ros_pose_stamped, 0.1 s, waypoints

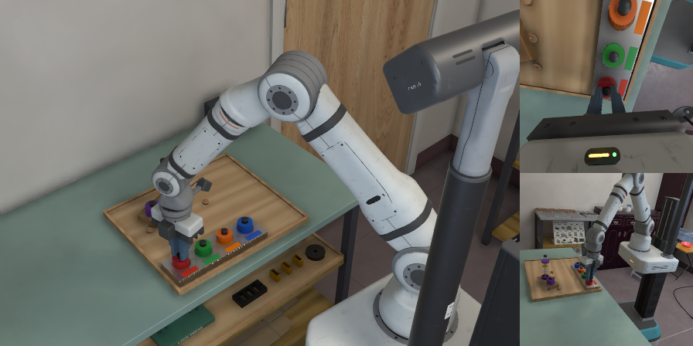R 508 277 66, 1 0 -100, -94 -34 -1, 15. Base. Camera -476 750 1161, 64 -45 -63, -57 -82 0
pose: {position: {x: 0.5075, y: 0.2770, z: 0.0655}, orientation: {x: -0.817, y: 0.576, z: -0.003, w: 0.004}}
gripper: {position: 0.0149}
base: {forward: 0.0000, left: 0.0000, turn_left: 0.000}

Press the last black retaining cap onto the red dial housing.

pose: {position: {x: 0.5077, y: 0.2771, z: 0.0594}, orientation: {x: -0.821, y: 0.571, z: -0.003, w: -0.001}}
gripper: {position: 0.0001}
base: {forward: -0.0006, left: 0.0000, turn_left: 0.000}
